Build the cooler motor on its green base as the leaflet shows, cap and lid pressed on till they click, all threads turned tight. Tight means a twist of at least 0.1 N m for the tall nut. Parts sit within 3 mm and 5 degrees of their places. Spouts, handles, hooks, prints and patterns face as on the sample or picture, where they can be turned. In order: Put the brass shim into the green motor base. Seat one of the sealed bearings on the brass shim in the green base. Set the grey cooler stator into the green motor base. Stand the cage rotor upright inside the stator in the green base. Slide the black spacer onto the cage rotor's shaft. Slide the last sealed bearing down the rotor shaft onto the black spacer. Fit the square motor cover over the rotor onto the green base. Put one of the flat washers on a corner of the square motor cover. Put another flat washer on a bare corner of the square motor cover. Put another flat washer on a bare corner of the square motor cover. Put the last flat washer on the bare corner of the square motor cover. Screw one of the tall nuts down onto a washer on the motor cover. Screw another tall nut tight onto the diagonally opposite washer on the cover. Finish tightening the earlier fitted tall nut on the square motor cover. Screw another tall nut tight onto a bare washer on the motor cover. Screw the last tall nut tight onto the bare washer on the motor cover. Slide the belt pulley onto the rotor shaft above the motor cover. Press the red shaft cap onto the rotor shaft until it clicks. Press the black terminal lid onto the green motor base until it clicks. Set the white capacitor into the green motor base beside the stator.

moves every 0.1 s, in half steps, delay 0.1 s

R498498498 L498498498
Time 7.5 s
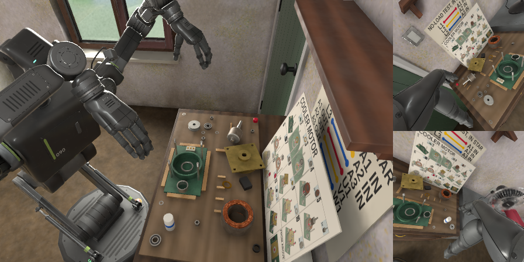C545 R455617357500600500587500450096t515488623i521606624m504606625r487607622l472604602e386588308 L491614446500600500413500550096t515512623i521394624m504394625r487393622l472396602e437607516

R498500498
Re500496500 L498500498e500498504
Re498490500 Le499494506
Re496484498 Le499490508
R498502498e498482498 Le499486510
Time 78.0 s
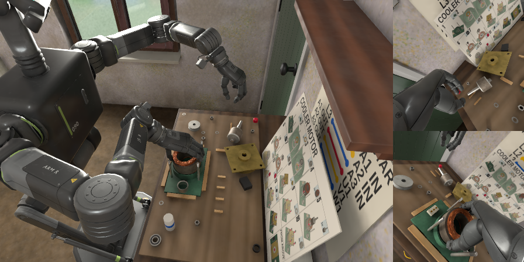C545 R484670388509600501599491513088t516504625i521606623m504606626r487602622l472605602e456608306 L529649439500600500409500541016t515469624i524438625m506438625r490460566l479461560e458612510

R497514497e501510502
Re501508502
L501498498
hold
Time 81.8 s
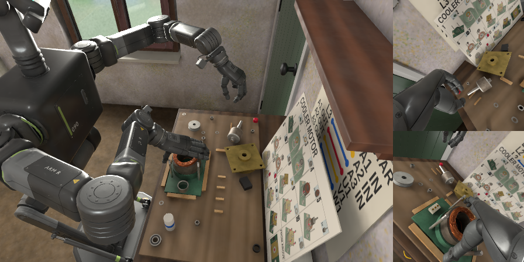C545 R484673388509600500599491513096t516480619i521629608m504627612r488624610l470624585e456610306 L529648439500600500409500541016t515469624i524438625m506438625r490460566l479461560e458612510

Ri500495504m500495504r500495504l501497504
Ri500495504m500496504r500495503l501496504
Ri500495503m500496503r500496503l501496504
Ri500496503m500496503r500496503l501497503
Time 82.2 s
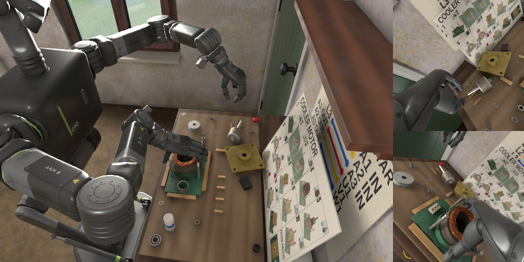C545 R484673388509600500599491513096t516481619i521623613m504621617r488619614l471619590e456610306 L529649439500600500409500541016t515469624i524438625m506438625r490460566l479461560e458612510

Ri500496503m500495503r500496503l501497503
Ri500496503m500495503l500496504
Ri500495504m500495503l500496504
Ri500495503l500496504
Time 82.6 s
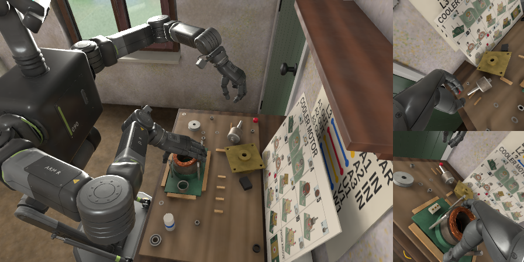C545 R484673388509600500599491513096t516481619i521618616m504615620r488614617l472615594e456610306 L529649439500600500409500541016t515469624i524438625m506438625r490460566l479461560e458612510

Ri500495503l500496503
hold
hold
hold
R499486498
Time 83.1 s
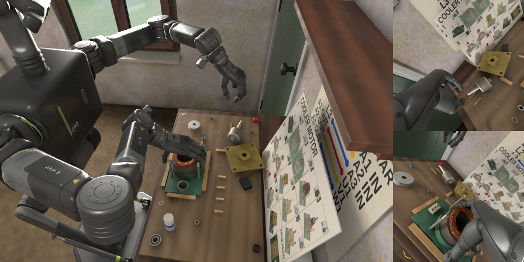C545 R484673388509600500599491513096t515481619i521613620m504613622r488614618l472611598e456610306 L529649439500600500409500541016t515469624i524438625m506438625r490460566l479461560e458612510

R499466498e497476495
R499448498e495464494
R496442499e495462496
R496454499e495470494
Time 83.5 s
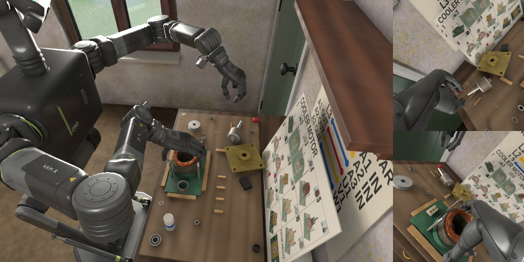C545 R484668387509600500599491513096t515481619i521613620m504613622r488614618l472611598e455606306 L529648439500600500409500541016t515469624i524438625m506438625r490460566l479461560e458612510

hold
hold
R498498499
hold
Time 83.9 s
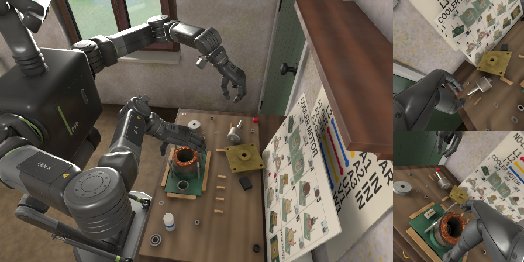C545 R484662387509600500599491513096t515481619i521613620m504613622r488614618l472611598e455603305 L529649439500600500409500541016t515469624i524438625m506438625r490460566l479461560e458612510

R498500499
R499514498
R501532496
R504544495
R502544494
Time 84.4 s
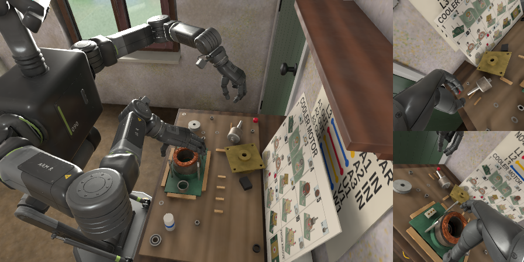C545 R484665387509600500599491513096t515481619i521613620m504613622r488614618l472611598e455605305 L529648439500600500409500541016t515469624i524438625m506438625r490460566l479461560e458612510

R497532495
R491518495
R490508497
R490504497
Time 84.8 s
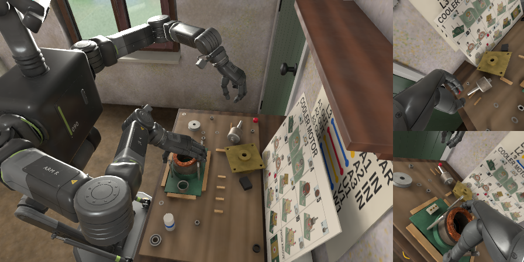C545 R484672387509600500599491513096t515481619i521613620m504613622r488614618l472611598e455609305 L529649439500600500409500541016t515469624i524438625m506438625r490460566l479461560e458612510

R492502498
R492502498
R490502497t500501500i500498501
R490502497
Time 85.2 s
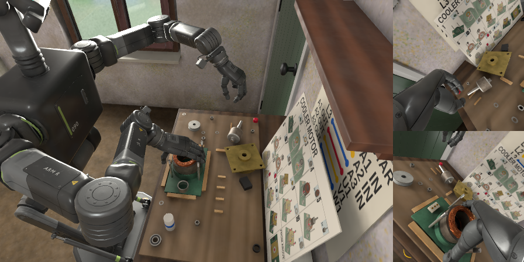C545 R483673387509600500599491513096t515481619i521614619m504613622r488614618l472611598e455610305 L529649439500600500409500541016t515469624i524438625m506438625r490460566l479461560e458612510

Ri500496502
Ri500495503
Ri500494503
Ri500493503
Ri500492504
R494500498501500498500t500503502i500495502r499495503l500495504
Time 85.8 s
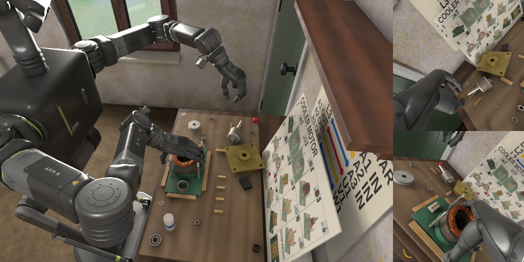C545 R483673387510600500599490513096t515482619i521616619m504613622r488614618l472611598e455610305 L529649439500600500409500541016t515469624i524438625m506438625r490460566l479461560e458612510

R498498501504500495500i500496502
R499498502505498491500t500503502r500494503e499502502
R503496503505498489500t500503502r500494502l501495503
R503494503505500491500t500503502r500495501l501495503
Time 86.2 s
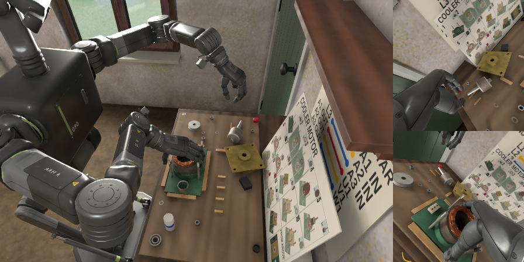C545 R483673387514599503598486513096t515484621i521614620m504613622r487608621l472606601e455611305 L529649439500600500409500541016t515469624i524438625m506438625r490460566l479461560e458612510

Rt500503502i500499500r500496501
R500496500501500498500t500504502r500495500
Rt500505502r500495500l500497502
Rr500499500l500496502
